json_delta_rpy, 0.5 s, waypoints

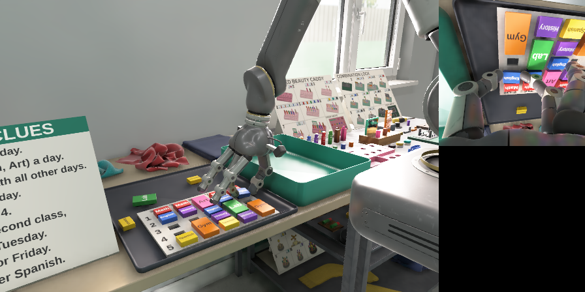R 485 97 45, 12 14 -98, 4 99 14, 34, tips 0 -30 176, 30 110 167, 0 28 178, -30 111 167. Base. Camera -83 562 387, 79 -54 -29, -57 -82 -3

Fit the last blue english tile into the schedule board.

{"arm": {"position": {"x": 4.1, "y": 0.3, "z": -0.7}, "rotation": {"roll": 0.3, "pitch": 4.4, "yaw": 0.3}, "grip": 0.27, "thumb": {"thumb_x": 0.0, "thumb_y": -3.5, "thumb_z": 0.0}, "index": {"index_x": 0.0, "index_y": 1.0, "index_z": -0.5}, "middle": {"middle_x": 0.0, "middle_y": 2.8, "middle_z": 0.1}, "ring": {"ring_x": 0.0, "ring_y": 1.1, "ring_z": -0.7}}, "base": {"forward": -0.1, "left": 0.0, "turn_left": 0.0}}
